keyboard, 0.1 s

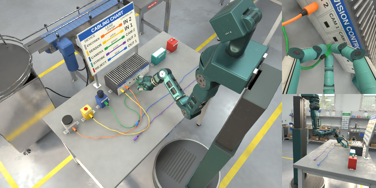R -18 1252 981, -56 61 56, 39 -40 83, 11, tips 0 -13 152, 11 6 154, -13 7 152. Base. Camera 1311, 0 82 58, 100 0 0

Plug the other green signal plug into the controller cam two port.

> a2 w1 z8
